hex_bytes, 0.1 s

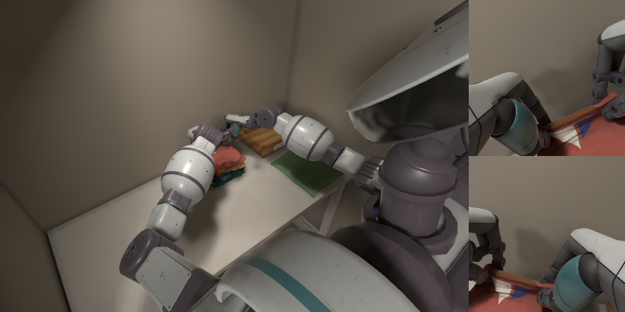R -60 814 983, -51 85 -16, -56 -18 81, 0, tips 22 43 153, 25 65 155, 9 56 79. L -151 813 918, 0 98 22, 58 18 -79, 0, tips 13 -51 151, 26 -69 155, 9 -56 79. Base. Camera 1701, -1 68 73, 100 2 0

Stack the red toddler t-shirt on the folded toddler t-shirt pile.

800800800800800800FFF7F575A8277D18E783480080D80F800800800800800800FFF7F48A78337E87598338007E6828800800800
